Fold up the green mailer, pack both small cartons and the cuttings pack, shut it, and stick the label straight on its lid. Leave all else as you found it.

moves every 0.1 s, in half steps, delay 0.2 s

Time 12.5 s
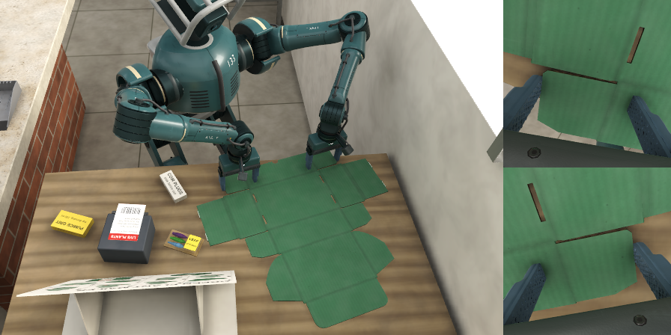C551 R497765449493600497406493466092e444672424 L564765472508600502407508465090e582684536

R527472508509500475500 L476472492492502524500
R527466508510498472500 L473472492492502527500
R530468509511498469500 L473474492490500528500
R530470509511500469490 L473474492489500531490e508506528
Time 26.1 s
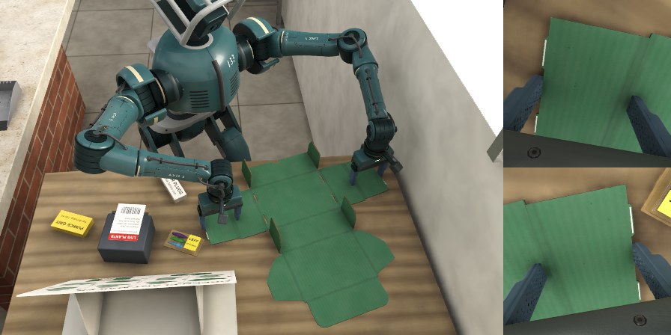C551 R484765414491599496407490465091e418686413 L597764457510599503407510465088e582692527

R525468509509500477500 L474470489493502522500
R526464511509498470500 L471466488490502528500
R528464510511498469500 L469468489488502529500
R531466511511500469509 L468472487490502528500e503500510
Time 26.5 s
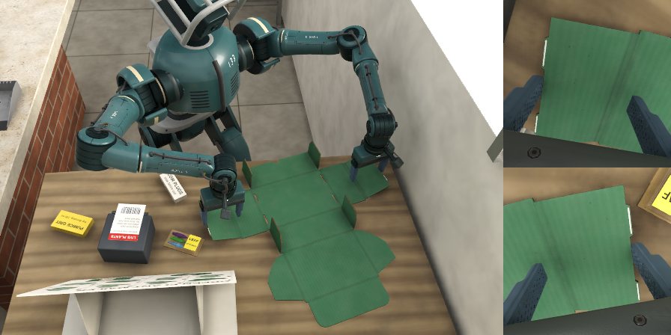C551 R485759415498600499406498465089e414686413 L596757456502600500407502465089e582691529

R537468515509500475500 L460472485492502527500e499496503
R545470517508498480510 L452474482493502522503
R557476522e528486501 L441480477498502513500
R561482522502500495500e551478503 L435488475500500504500
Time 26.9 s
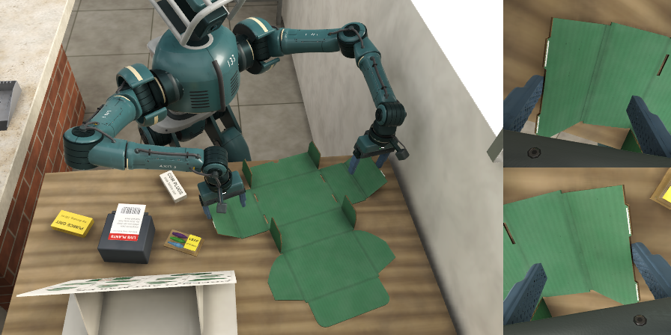C551 R491751417511599504407512465102e410685414 L590749455488599495407487465093e582689530

R568500526501500502500e573484502 L430504474502502499500
R559512523500498504500 L443516478503502496500
R514512506504498498500 L488514495500502504500
R466508486506500490500 L538508512498500513504
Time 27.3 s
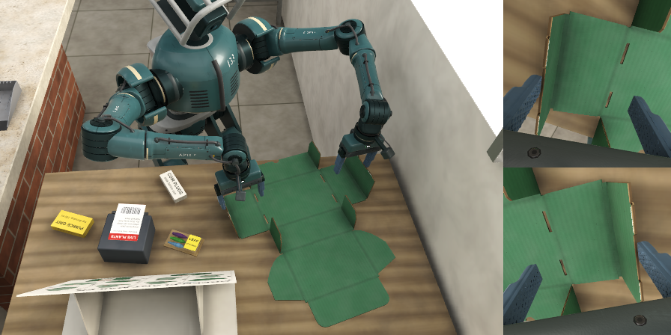C551 R503746421507600502407507465100e425680415 L578745450494600497407493465091e579685526

R443512478505500488500 L560512520498500513500
R441518477504500491500 L560520520496500509503
R447530480e435520500 L553532520
R456546485501500497497 L546546519499500503500
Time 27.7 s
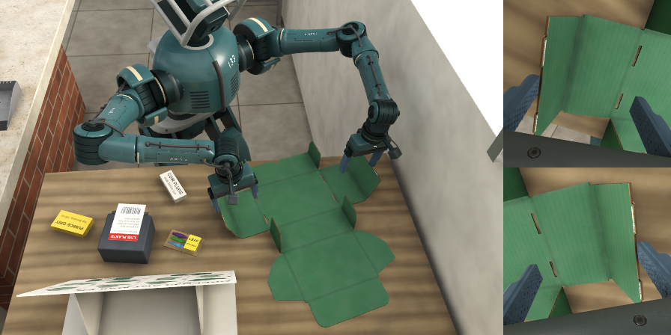C551 R492748417512599504407513465100e411684414 L588748453488599496407487465098e582689529

R471558488499500498497 L531560511e507522501
R483562493 L518562504
R492538497 L508538503
R497512499
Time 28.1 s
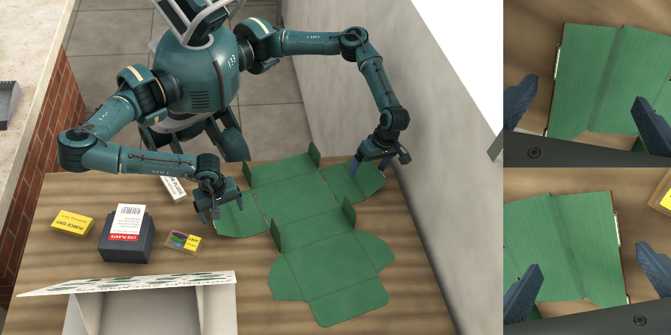C551 R485760415513599504407514465097e404690414 L596759456487599495407486465098e584694530

L498500501
hold
R505500502502500499500 L496500497499500503500
R524496508507500487500 L482494491495500512500
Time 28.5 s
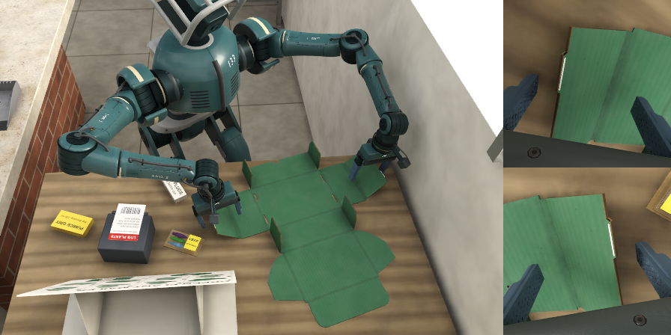C551 R485762415513599504407514465097e404690414 L596761456487599495407486465098e584695530

R542490516510500477500 L466490486491500523500
R548484518509500475500 L456486485491500525500
R548484518506500481500 L455484483492500520500
R544498515502500495500 L458498484498500505500
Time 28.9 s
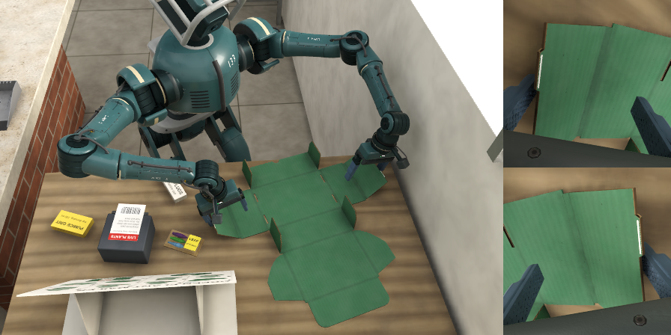C551 R492760417526596510410528466097e404692413 L589759454474596490410472466098e585697531

R537512515496500509500e561482495 L463514485504500491500e493486486
R526520511491500521500e573476498 L472520490507500478500
R517520507490500528500e578476502 L481518494510500472500
R513520504490500528500 L489520497510500472500
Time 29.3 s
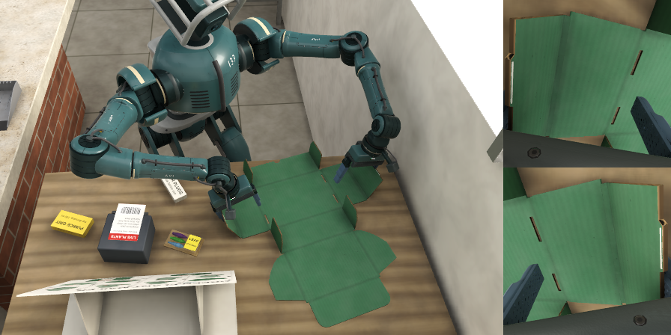C551 R500761420522597508409523466097e416689412 L581760451478597492409477466098e583695529

R510520502491500525500 L494522497509500475500
R508522503492500520500 L492522497508500480500
R509524504496500513500 L489522497504502487500
R513516507 L487514496
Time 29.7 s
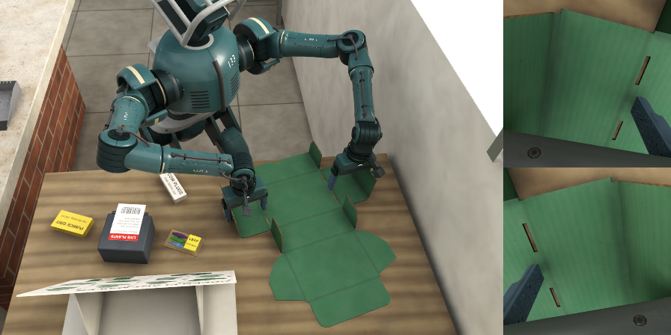C551 R503765421503600501406503465097e430687413 L579765450497600499406497465098e580692523

R517508507499500503500 L481508494503500496500
R517502507496500513500 L480502492507500487500
R517494507491500523500 L480494492509500479500
R520486508 L477488491e480478479
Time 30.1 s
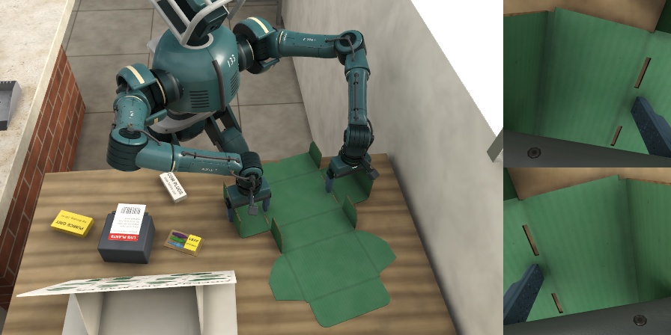C551 R504765422495600498406495465097e436686414 L579765450506600502406506465098e578690521

R518482509501500497500 L477482491500500504500e491484496
R518470509506500486500 L477472491497502515500
R520464508508498480500 L477466491493502522500
R520462508509498477500e467488497 L477464491491502525500
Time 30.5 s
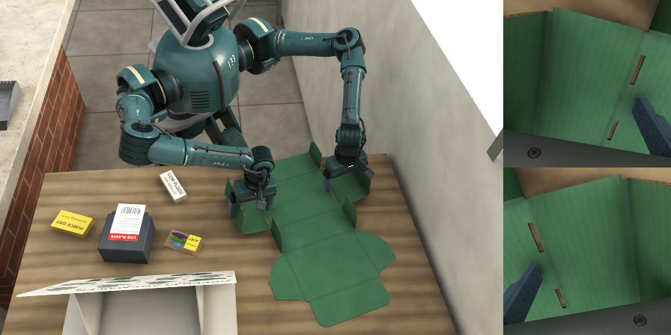C551 R505761422490599497407490466099e439684416 L577760449510599504407511465100e576686519

R520460508509500475500 L477464491491500525500
R522460507509500475500 L477462491491500525500
R522460507508500476500 L475462491491500525500
R523460509509500475500 L475462491491500525500
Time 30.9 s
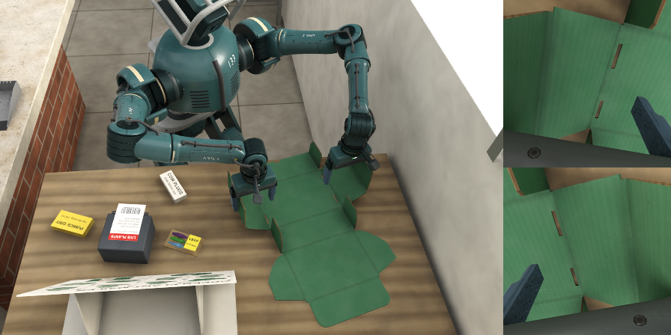C551 R508752423506600502406506465098e432682415 L574751448494600498406494465098e578686523

R525462509509500475500 L475464491491500525500
R528468510510500472500 L472466490490500528500
R531472511513500468500 L469472489489500531500e508510511
R540480515512500467500 L460480485488500533500e507514505
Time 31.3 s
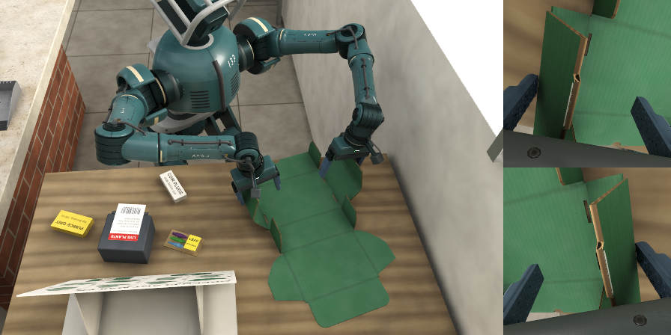C551 R514744425525596509409526467097e426683414 L568744446475596491410474466098e580688526

R545486517511500469500 L455486483489500531500
R531494511507500483500 L471494488492500520500
R511500503503500494500
L497502499
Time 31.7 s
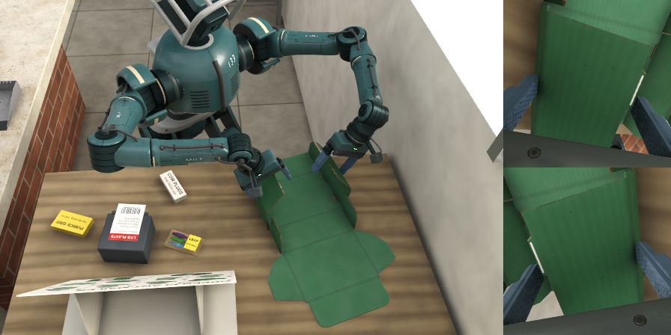C551 R522741428543589516417546469097e423687413 L560740443457589484417454469098e581691527

hold
hold
hold
R471508488497500508500e483492502 L538510512504500491500
R443512478494500514500e466488504 L576514525507502483500
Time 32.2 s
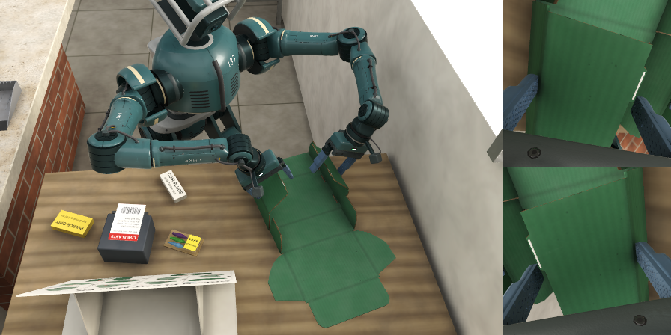C551 R522741428544588516417547470097e423687413 L560740443456588483417453469098e581691527

R432504474491500518500 L590500530508502476500
R436492477491500523500 L583480529510500472500
R444480480492500524500 L559458521513500468500
R454470481492500524500 L535442511512500467500e474448489
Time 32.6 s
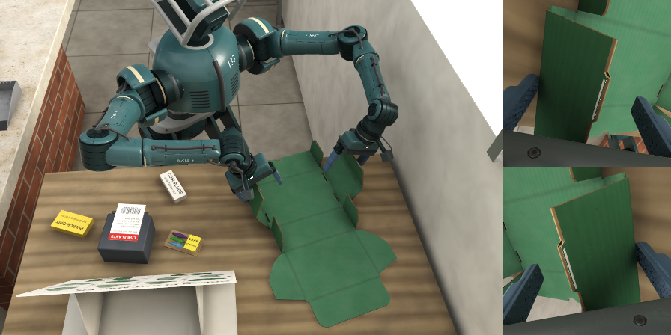C551 R510741424534593512412536468097e416685414 L575740448469594489411467468098e581689529

R468460487491500525500 L517434502511506465500
R481454494489498526500 L504436495510518468500
R492450502489492526500e540456520 L483460477505542479500
R498454510490484523500e542458521 L463482459503566492500
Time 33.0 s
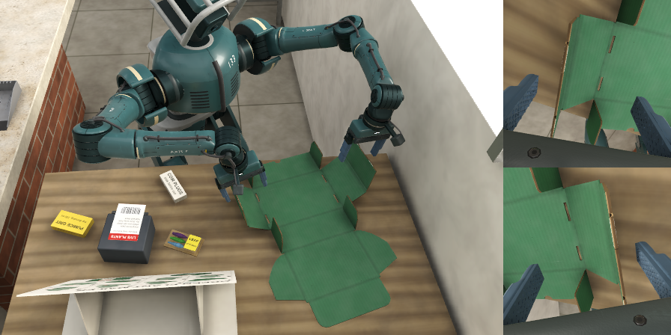C551 R501734421516599506408517466097e419678416 L582728450494600498405493470098e575678525

R511468526492470515500e542474516 L453494453501578497500
R523482540495454507500e541488510 L452500451500580500500
R532490549497444504500e543494509 L455510453498580501500
R536496551499442503500e545496508 L462520457498580501500
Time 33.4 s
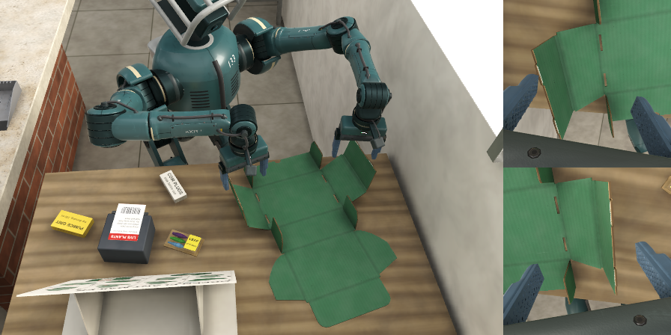C551 R502725425501600500414501449097e428672420 L574723442500600500402500519098e569678514

R537500553498440501500 L470538464500580500500
R535502554499440498500 L477554469500578500500
R533510555500440500500 L482568473498574501500e497532477
R531518556500440500503 L483574475498566501500
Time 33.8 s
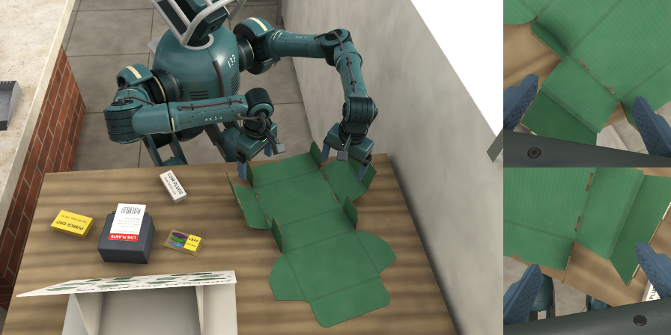C551 R510724436500600498445499416097e438672422 L566730433500600500431500572098e565684506

R527528556500440500500e540510508 L488586486500542500500
R522538554500440500505 L495598496500518500500
R521546552500442500500 L500596500
R520550551499446498500 L500584500
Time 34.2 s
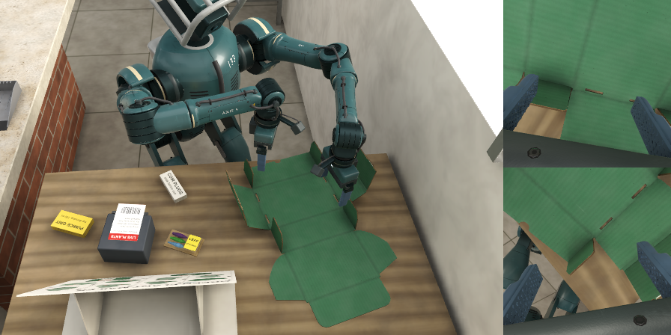C551 R517729449500600498489498401102e447675423 L563748428500600500465500594098e566693503

R516556544499454498500 L500560500e504522498
R511562535500464500500 L500538500
R506570520500478500500 L500530500
R502570508500490500503e516528496 L500528500
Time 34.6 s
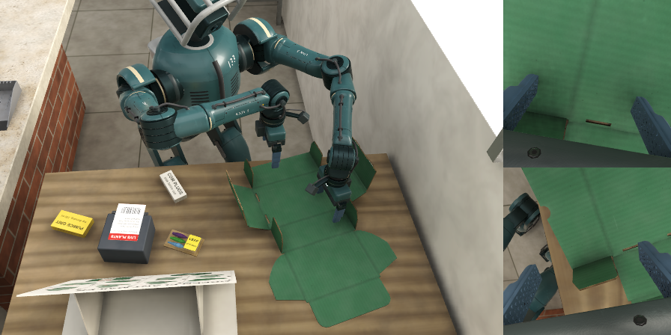C551 R521741459501600498528498404102e456681424 L564764428500600500466500594098e567700502

R501544502e509512500 L501526502
hold
hold
hold
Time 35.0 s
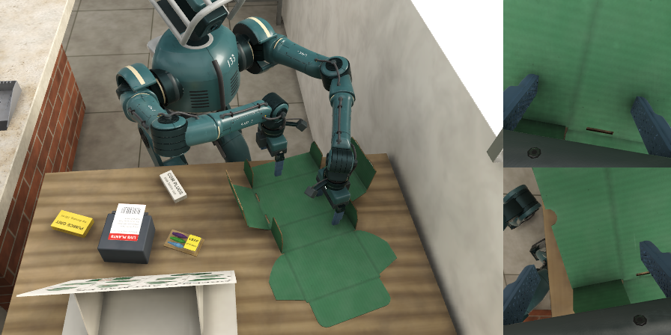C551 R521753461501600498535497406105e458685423 L563765428500600500466501594097e567700502

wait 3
R503502496
R504502495
hold
hold
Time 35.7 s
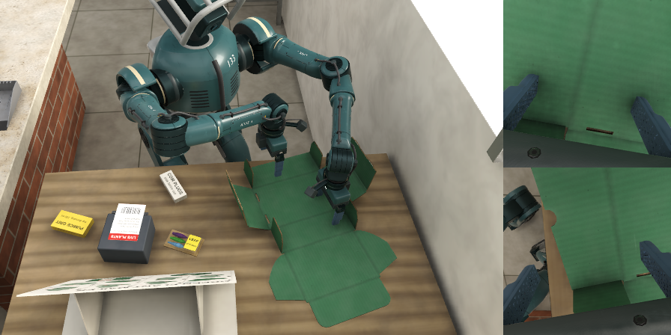C551 R521753461501600498535497406105e458685423 L563765428500600500466501594097e567700502

hold
R504536500
R507566501
R506560499
R504538498
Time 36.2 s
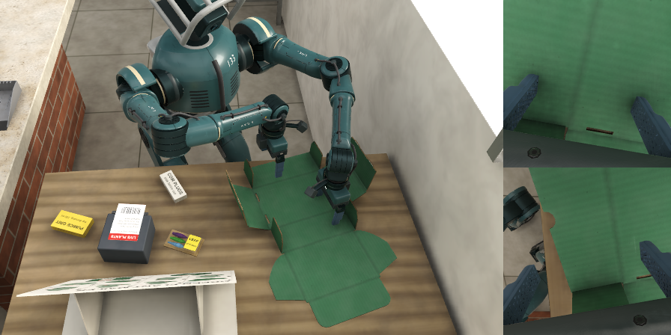C551 R522758461501600497535497406105e460689423 L563765428500600500466501594097e567700502

R502528499500502500500
R502524499500502500490
R504514491500500500500
R505508488501498502483
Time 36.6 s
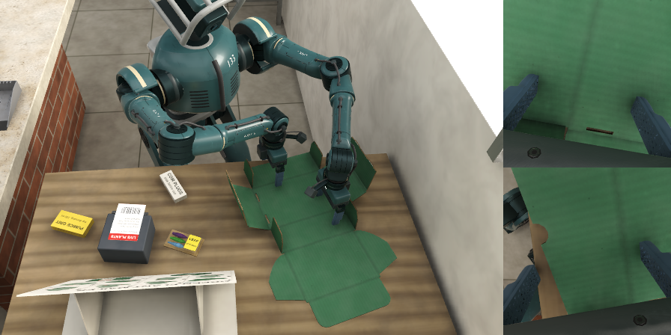C551 R522766461501600497534497406105e461692422 L563765428500600500466501594097e567700502

R506508486
R507510483
hold
R507510483503502501495
